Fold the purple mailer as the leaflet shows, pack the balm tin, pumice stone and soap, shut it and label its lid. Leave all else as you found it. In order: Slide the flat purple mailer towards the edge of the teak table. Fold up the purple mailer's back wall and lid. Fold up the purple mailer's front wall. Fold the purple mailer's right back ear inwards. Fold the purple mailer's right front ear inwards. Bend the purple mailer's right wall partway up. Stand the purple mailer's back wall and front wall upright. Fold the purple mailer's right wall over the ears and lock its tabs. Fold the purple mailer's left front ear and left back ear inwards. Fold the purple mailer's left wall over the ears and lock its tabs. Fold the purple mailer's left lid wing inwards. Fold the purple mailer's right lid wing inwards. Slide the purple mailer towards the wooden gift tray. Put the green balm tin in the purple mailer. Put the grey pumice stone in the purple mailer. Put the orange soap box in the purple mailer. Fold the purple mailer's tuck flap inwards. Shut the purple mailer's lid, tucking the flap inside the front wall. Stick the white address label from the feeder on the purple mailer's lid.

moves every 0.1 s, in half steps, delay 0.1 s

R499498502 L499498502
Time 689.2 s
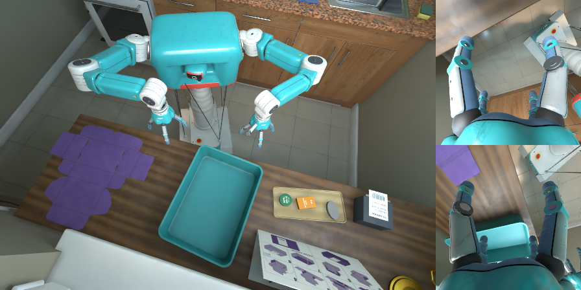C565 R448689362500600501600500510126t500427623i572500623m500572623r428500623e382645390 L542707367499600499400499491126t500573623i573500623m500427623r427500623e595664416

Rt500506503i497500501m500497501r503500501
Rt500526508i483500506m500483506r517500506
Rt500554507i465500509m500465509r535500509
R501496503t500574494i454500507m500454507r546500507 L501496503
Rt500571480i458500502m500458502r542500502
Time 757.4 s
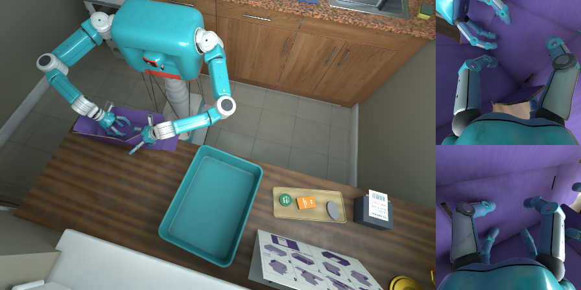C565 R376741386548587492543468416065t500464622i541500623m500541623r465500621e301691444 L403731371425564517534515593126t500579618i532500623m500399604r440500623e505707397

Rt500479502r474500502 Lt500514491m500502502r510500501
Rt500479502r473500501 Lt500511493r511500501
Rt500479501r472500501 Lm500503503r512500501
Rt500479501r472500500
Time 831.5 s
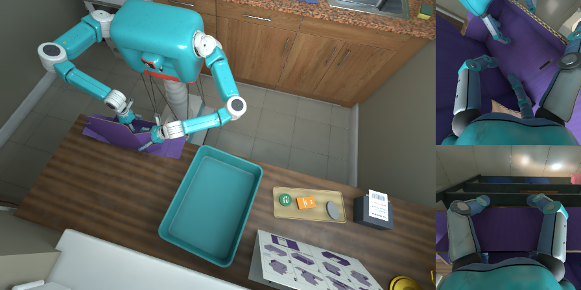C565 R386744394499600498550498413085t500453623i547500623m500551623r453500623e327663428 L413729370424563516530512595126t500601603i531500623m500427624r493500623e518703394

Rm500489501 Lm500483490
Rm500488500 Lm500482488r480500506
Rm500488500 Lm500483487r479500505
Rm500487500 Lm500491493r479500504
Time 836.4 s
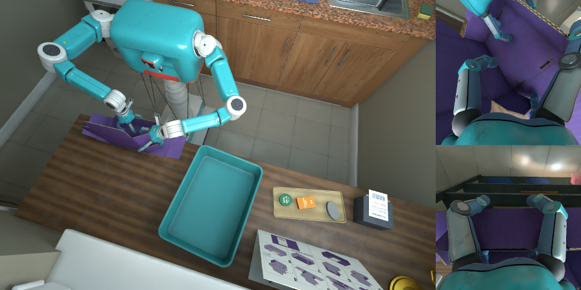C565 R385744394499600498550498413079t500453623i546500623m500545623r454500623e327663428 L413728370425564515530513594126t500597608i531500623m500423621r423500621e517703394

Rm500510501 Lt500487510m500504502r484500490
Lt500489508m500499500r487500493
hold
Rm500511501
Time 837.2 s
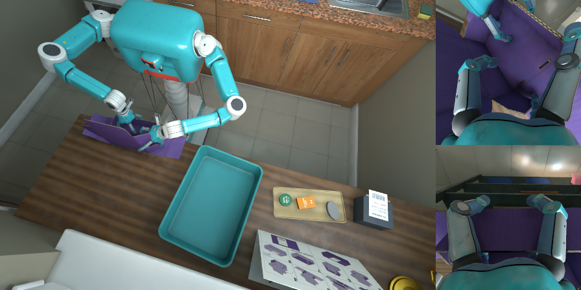C565 R385744394499600498550499413080t500453623i546500623m500545623r453500623e327663428 L413728370425564516531512594126t500595609i531500623m500422620r421500620e517703394

Lt500499500m500496497r490500494
Lm500501501r488500493
hold
Rm500512501
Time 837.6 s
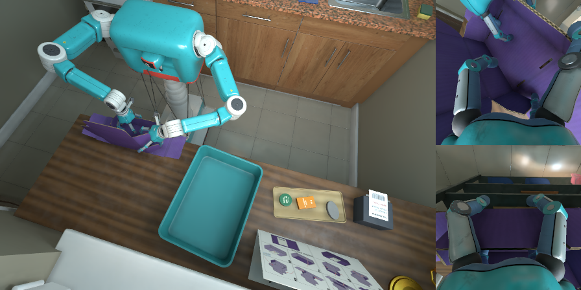C565 R385744395500600498550498413080t500453623i546500623m500546623r453500623e327663428 L413728370425565515530513595126t500595607i531500623m500416617r421500620e517702394

hold
hold
R499500502
R499478502m500513500
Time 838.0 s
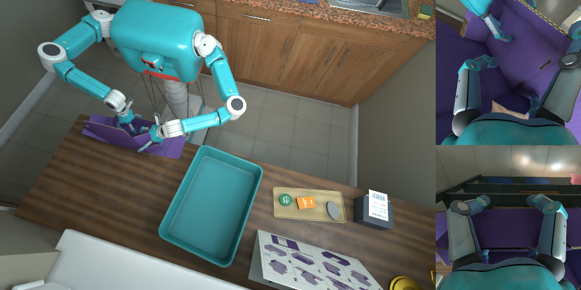C565 R385744395500600498550499413084t500453623i546500623m500550624r453500623e327663428 L413728370425565515530513595126t500595607i531500623m500418618r421500621e517702394

R489446503r501500500
R472418510m500495499 L500516500
R458410511502500496500m500490500e456448535
R454412509500500488500m500490500e444454544
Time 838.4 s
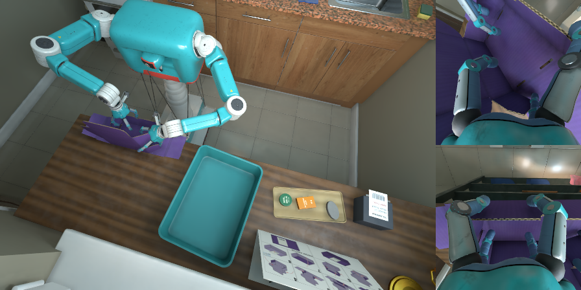C565 R380730396500600500550500413087t500453623i546500623m500553623r453500623e321655433 L413728370425565515530513595126t500595606i531500623m500418618r421500621e517702394

R460428503497502480500
R470452500496502470500
R479468497494502465500
R477476496492502464500
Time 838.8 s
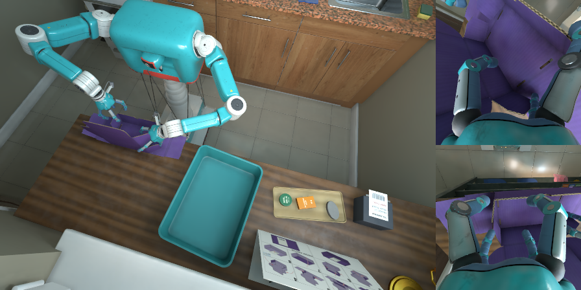C565 R374718397517599497548489413081t500453623i546500623m500547623r453500623e310652440 L413728370425565515530513595126t500595606i531500623m500418618r421500621e517702394

R468482501487500465500
R453488506481498469500
R437496515476494478500
R423504524469490490500e433512598
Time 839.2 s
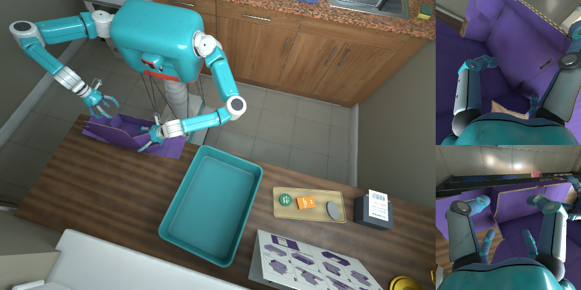C565 R364715398541590484544465417081t500453623i546500623m500547623r453500623e292658458 L413728370425565515530513595126t500595606i531500623m500418618r421500621e517702394

R416510529465490497500e441504607
R412512532464490499500
R411516529463488500500
R412522527465488501500
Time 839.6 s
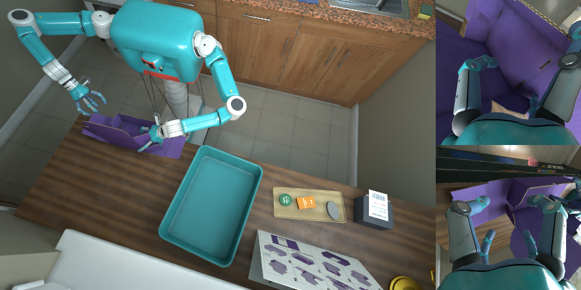C565 R348717403545583466548446431081t500453623i546500623m500547623r453500623e283660475 L413728370425565515530513595126t500595606i531500623m500418618r421500621e517702394

R428538522472492501500
R453560515481496501500
R480572503490498501500
R504570493497498501500
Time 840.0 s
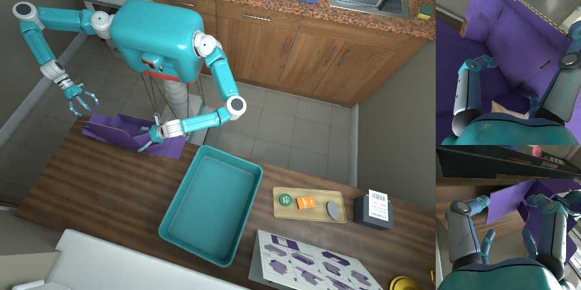C565 R335729407546576453552434445081t500453623i546500623m500547623r453500623e278665492 L413728370425565515530513595126t500595606i531500623m500418618r421500621e517702394

R524550481
R538528473e505516450
R534512475e509508455
hold
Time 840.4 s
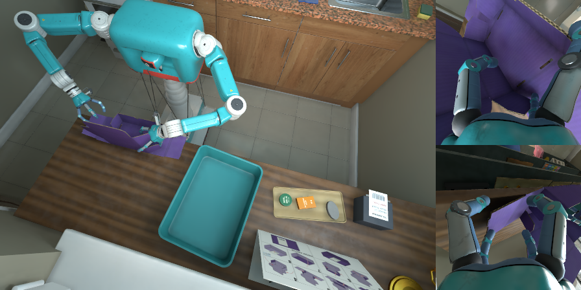C565 R341736403546575454552434445081t500453623i546500623m500547623r453500623e278668485 L413728370425565515530513595126t500595606i531500623m500418618r421500621e517702394

R504500497
Lm500501501r493500494
hold
Lm500502501
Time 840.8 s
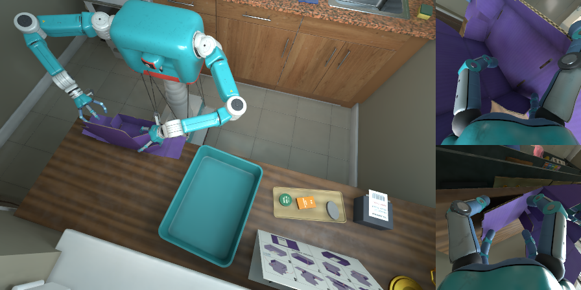C565 R342736403546576454552435445081t500453623i546500623m500547623r453500623e279669483 L413728370425565515530513595126t500595606i531500623m500418618r422500621e517703394

Lm500502501r490500492
R499500497 Lm500502501r488500492
Lt500499500r490500495
hold
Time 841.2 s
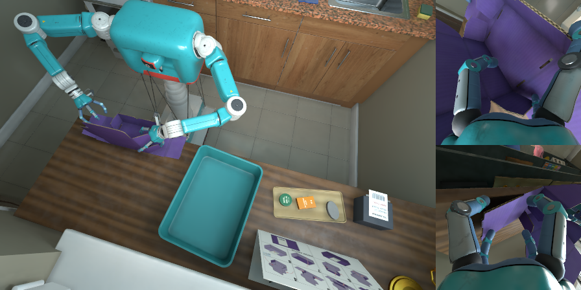C565 R341737402546576454552435445081t500453623i546500623m500547623r453500623e279669482 L413728370425565515530512595126t500595607i531500623m500420619r421500618e517703394

R500500500
hold
R501492498
R508466493497504496500
R516440488496508495500
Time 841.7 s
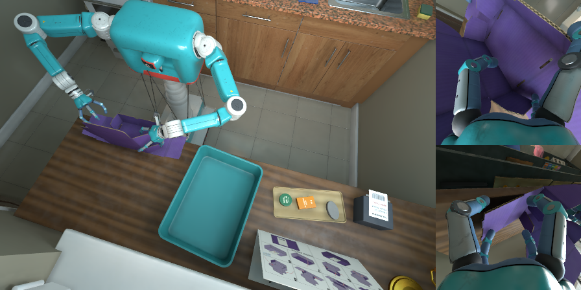C565 R342736402546576454552435445081t500453623i546500623m500547623r453500623e279669483 L413728370425565515530512595126t500594607i531500623m500420619r421500619e517703394

R521430486498512495500
R527432485502514496500
R536438481502512496500
R543448476502510496500
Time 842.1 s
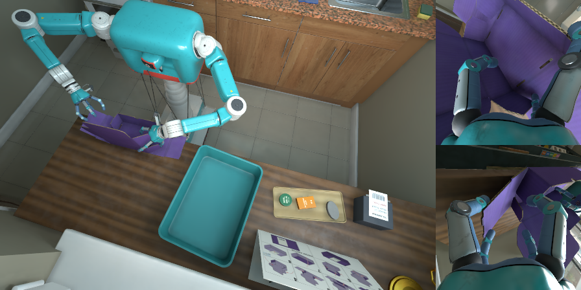C565 R347721399544574449544432441082t500453623i546500623m500547623r453500623e280663481 L413728370425565515530513595126t500594607i531500623m500420619r421500619e517703394

R538458464503514495500t500501501
R526468453503520495500
R512478445504526493500
R501486444506530489500i497500500m500497500r502500500e519494458 Lt500499500r498500500
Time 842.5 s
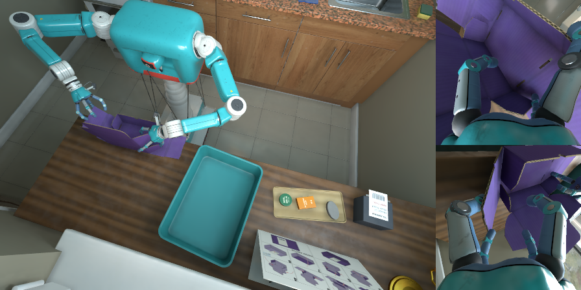C565 R354713391541573446535433435085t500449623i546500623m500547623r458500623e284662471 L413728370425565515529513595126t500594607i531500623m500419619r422500619e517703394

R497490451504534489500t500511500i490500499m500490499r506500499e517496464 Lr501500502
R501490462504538489500t500518499i483500498m500483498r509500498 Lm500502501r502500502
R512490479505540487500t500518499i487500498m500487498r502500499 Lt500501499r500500501
R524486490504542484500t500514500i496500499m500497499r492500502 Lr496500498
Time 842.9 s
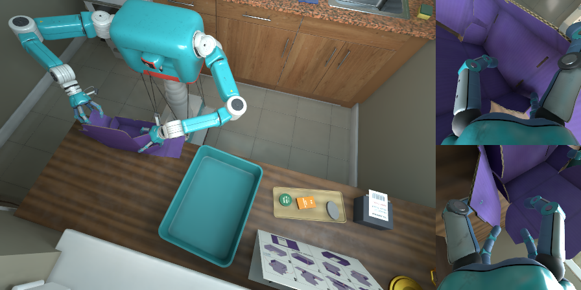C565 R353711382533573440517433428081t500445623i538500623m500539623r474500620e286661466 L413729369425565514529514595126t500593607i531500623m500419619r424500622e518702394

R531484497504542484500t500511501i504500501m500505501r483500505 Lr492500496
R532488499504540484500i508500501m500507501r477500506
R530492498503540486500t500502500i512500501m500510501r479500503
R530496498502538488500t500497500i511500501m500509501r486500501
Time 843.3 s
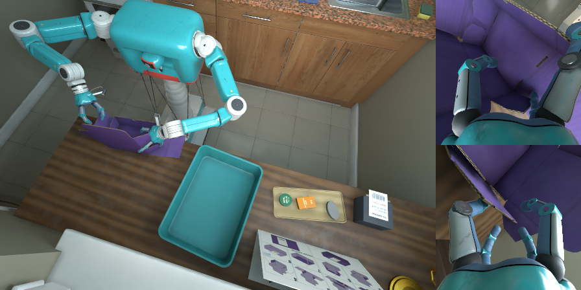C565 R360709381522572434486435425069t500456623i537500622m500538623r464500623e291662458 L413729369425565514530514595126t500593607i531500623m500419619r424500622e518702394

R531500494501538487500
R528506490501536485500t500497500m500504500
R525512488501536485500t500498500
R522518489501536487500
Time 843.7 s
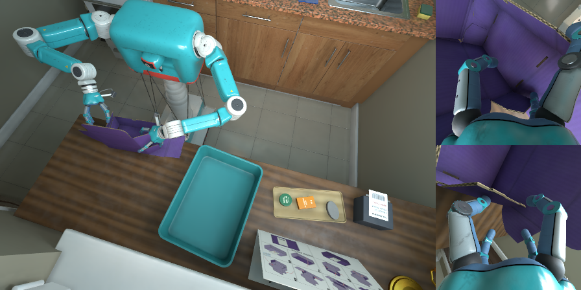C565 R366709379510571431461439431079t500454623i546500623m500546623r454500623e297665448 L413729369425565514530514595126t500593607i531500623m500419619r424500622e518702394

R518526492498536487500t500498500e532520463
R513532493498538487500
R509534496498538487500
R506538497498536487500
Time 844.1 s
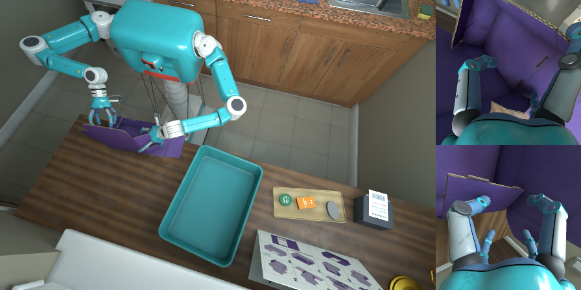C565 R369715378497571429438443446080t500454623i547500623m500547623r453500623e304670441 L413729369425565514530514595126t500593607i531500623m500419619r424500622e518703394

R502542501496536486500
R495544504496534486500
R484548505498524492500
R477550504500516496500e495528504
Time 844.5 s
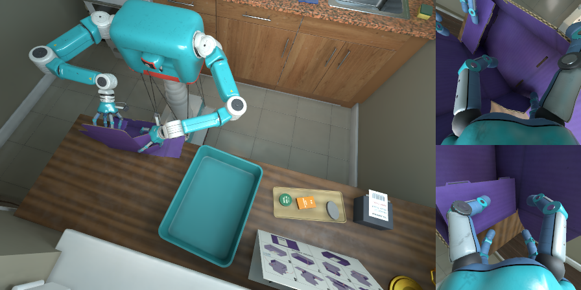C565 R368724378486570430422449465080t500454623i547500623m500547623r453500623e307679438 L413729369425565514530514595126t500593607i531500623m500419619r424500622e517703394

R484544505509508496500
R496536507519504494500t500498501
R503530511529500493500 Lt500500499
R503524511533500493500 Lr489500494
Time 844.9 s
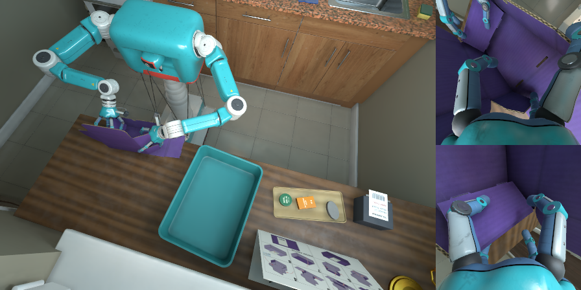C565 R366732379485575436418454466081t500453623i547500623m500547623r453500623e307681438 L413729369425565514530514595126t500593607i531500623m500419619r424500622e517702394

R505522512536500492500 Lr484500491
R506520510534498491500 Lr481500488
R505510507519498494500t500501500 Lt500501499
R501502503505500498500 Lr486500491
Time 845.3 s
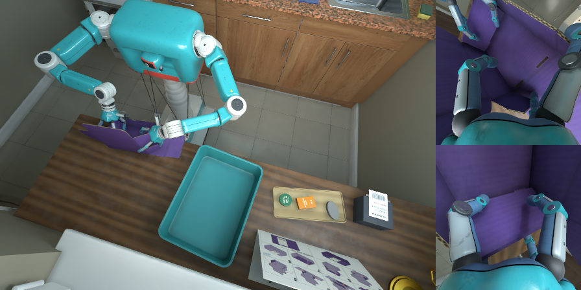C565 R367738382490589457416469456082t500451624i547500623m500547623r453500623e308682437 L413728370425564514530514594126t500592608i531500623m500419619r423500622e517702394

Rt500501499
Rt500501499
R497498496497498501500t500504500i495500500m500495500r505500500
R492494482489490503500t500505500
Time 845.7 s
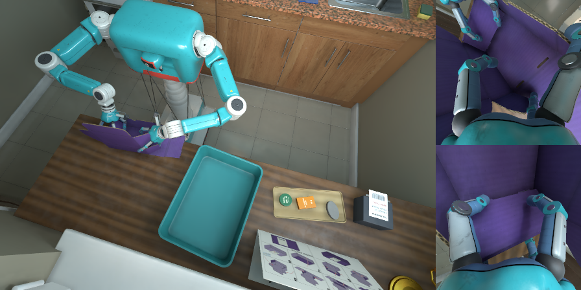C565 R368738382491591459415471455082t500452623i547500623m500547623r453500623e308682437 L413728370425564514530514594126t500592608i531500623m500419619r423500622e517702394

R486492467479484505500m500495500r505500500e485494510
R484492462474482506500t500505500i495500500m500495500r505500500
R484492466471482507500t500505500i495500500m500495500r505500500
R486494476469486506500t500505500i495500500m500495500r505500500
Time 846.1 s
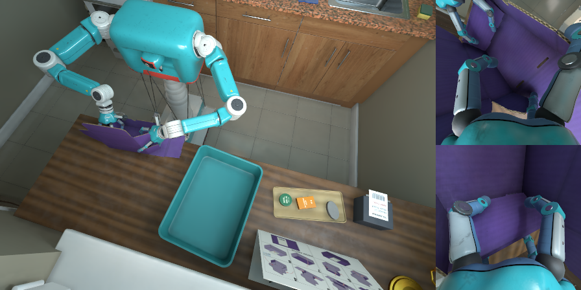C565 R365737377493584447421463452074t500455623i542500623m500542623r458500623e306682439 L413728370425564514530514594126t500592608i531500623m500419619r423500622e517703394

R491494488470492504500t500505500i495500500m500495500r505500500
R496496495478496502500t500505500i495500500m500495500r505500500
R497496496486498501500t500505500i495500500m500495500r505500500
Rt500505500i494500500m500495500r505500500
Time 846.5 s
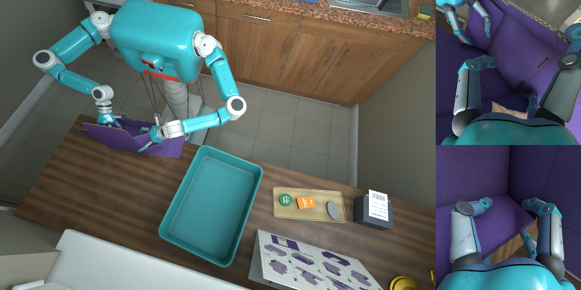C565 R364736373495572431425451455065t500458623i536500623m500536623r464500623e302685442 L413728370425564514530514594126t500592608i531500623m500419619r423500622e517703394

Rt500505500i494500500m500495500r505500500
Rt500506500i494500500m500495500r505500500
Ri494500500m500495500r505500500
Rt500506500i494500500m500495500r505500500
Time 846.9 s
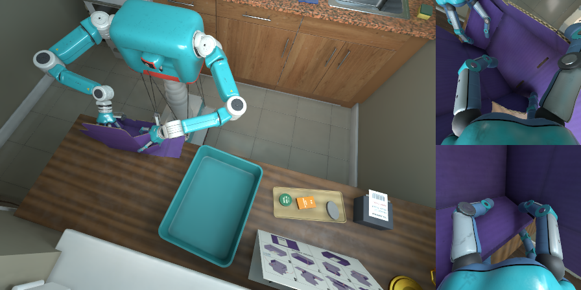C565 R363736373495570429426450456057t500460624i530500623m500531623r469500623e302685443 L413728370425564514530514594126t500592608i531500623m500419619r423500622e517703394

Rt500506499i494500500m500495500r505500500
Rt500507499i494500500m500495500r505500500
Rt500507499i494500500m500495500r505500500
Ri494500500m500495500r506500500
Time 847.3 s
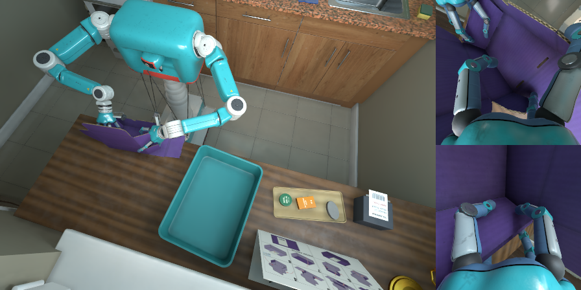C565 R363736373495570429426450456048t500464624i523500624m500525623r475500623e302685442 L413728370425564514530514594126t500592608i531500623m500419619r423500622e517703394

Rt500506500i494500500m500495500r506500500
Rt500506500i494500500m500495500r506500500
Rt500507499i499500499m500495500r506500500
Rt500508499m500494500r506500500
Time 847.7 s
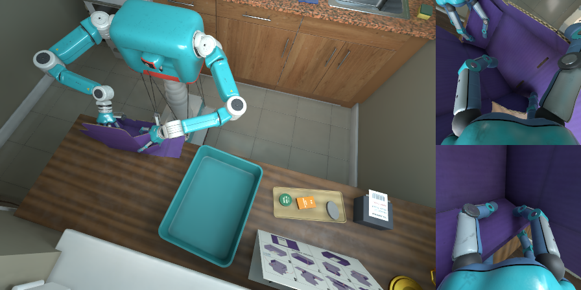C565 R364736373495570429426450456038t500468624i518500624m500519624r482500624e302685442 L413728370425564514530514594126t500592608i531500623m500419619r423500622e517703394

Rt500508499m500499500r506500500
R499498502m500500499r501500499
R497496501t500509499
hold
R496494500t500510498
Rt500511498
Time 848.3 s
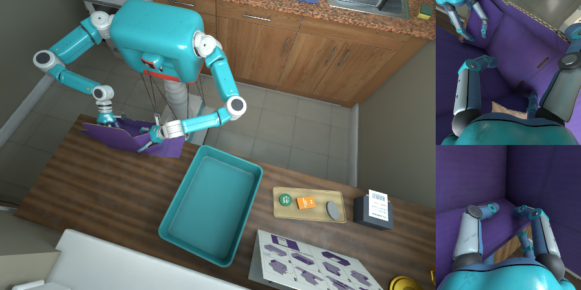C565 R364736373495570429426450456036t500471625i519500623m500520624r483500624e302685443 L413728370425564514530514594126t500592608i531500623m500419619r423500622e517703394

Rt500511498
Rt500515494i487500494m500486494r514500493
Rt500528485i470500481m500469480r531500479
Rt500537476i461500467m500460466r540500464
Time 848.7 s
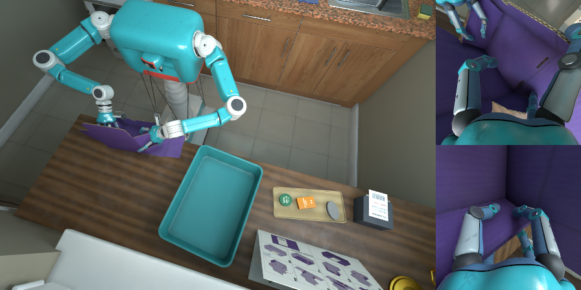C565 R364735373495570429426450456034t500472626i518500623m500519623r484500623e302685443 L413728370425564514530514594126t500592608i531500623m500419619r423500623e517703394

R497500501t500530482i467500474m500466473r535500472
R502506501500498500500t500512493i477500484m500477484r524500483
R502510501t500504499i484501491m500484491r517501490 Lt500499500r492500495
R502516501t500501500i488501494m500488494r513501493
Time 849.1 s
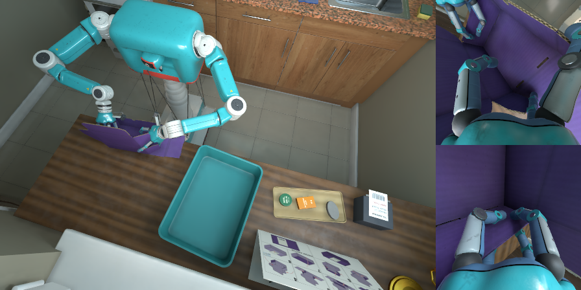C565 R363736373494569428426449457014t500486620i513500620m500512621r489500621e302686443 L413728370425564514530514594126t500592607i531500623m500419619r423500622e517703394

R502518501t500499501i491501496m500492496r510502495
R502520501t500498501i493502497m500494497r507502496 Lr492500495
R503522499t500497501i494502497m500495498r506502497 Lt500501500
Rt500497501i494502497m500496498r505502498
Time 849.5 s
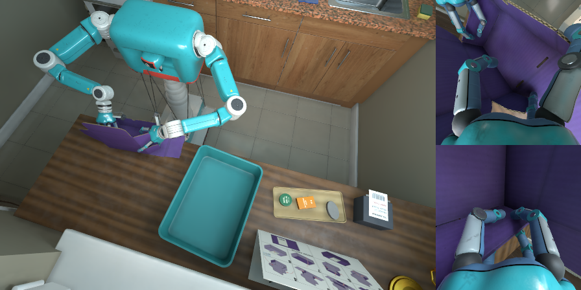C565 R363736373495569428426449457015t500484621i514500621m500512621r490500621e302686443 L413728370425564514530514594126t500591607i531500623m500419619r424500623e517703394

R504520500i494502498r503502499
R504516502t500498501i494502498r502502500
R504516502i495502498m500498499r502502500 Lr492500495
Ri494502497r502502499 Lt500499500
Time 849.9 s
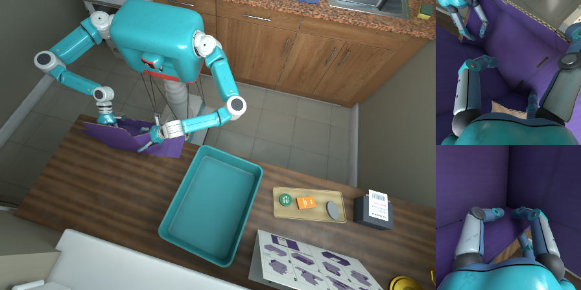C565 R363738373495569428426449456018t500480622i515500622m500512620r490500620e302687443 L413729370425564514530514594126t500592607i531500623m500420619r425500623e517703394

Rt500502499i496500499m500499500r502500500 Lm500502502
Rr501500500 Lm500503502
Rm500499500
Rt500505498i491500496m500495497r506500497 Lm500504502
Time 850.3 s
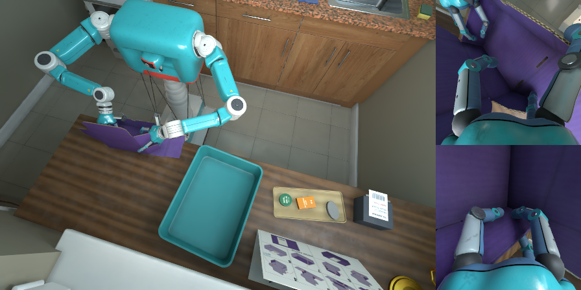C565 R363738373495569428426449456018t500481622i516500622m500512621r490500621e302687443 L413729370425565514530514594126t500591607i531500623m500420620r425500623e517703394

R506508501502502501500t500511494i481500489m500485491r515500490
R505508503504504502500t500518490i473500481m500477483r524500482
R507508504504504502500m500477484
R509508505504504502500t500515491r524500482
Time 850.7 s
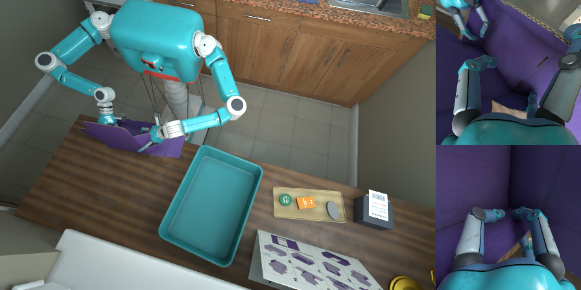C565 R363738373493570429426449457014t500484621i514500621m500511620r491500620e303687442 L413729370425564514530514594126t500591607i531500623m500422621r425500623e517703394

Rt500514492r523500483
hold
hold
L507504504508498502500
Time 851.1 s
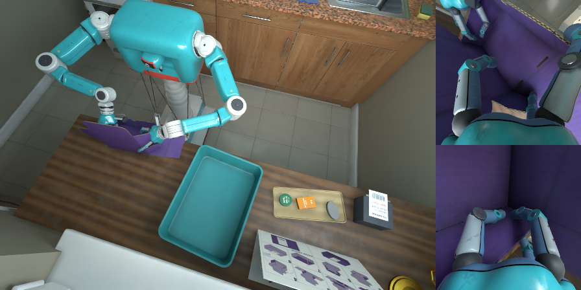C565 R363738373490570429426448458014t500484621i514500621m500511620r491500620e304687441 L413729370425564514530514594126t500591607i531500623m500422621r425500623e517703394

L518496505512494502500
L532496504516490504500r492500495
L543496501519486503500r492500495
Ri474501482r524501482 L547500498515486494500r492500495
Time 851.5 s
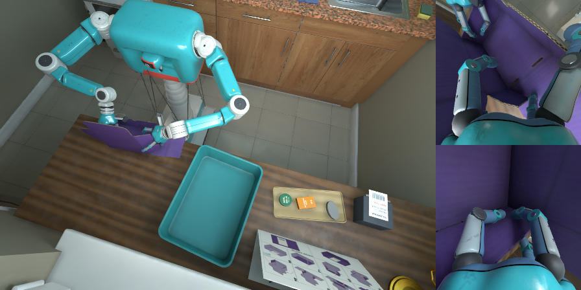C565 R363738373491570429426448458014t500484621i514500621m500511620r491500620e304687441 L418728370423562515524506597126t500591607i531500623m500424622r424500623e521703396

L530500498
Ri474501482r524501481
Ri474501482r524501481 Lr492500495
R500498500500500500500i474501482r524501481 L500498500
Ri474502482r524501481
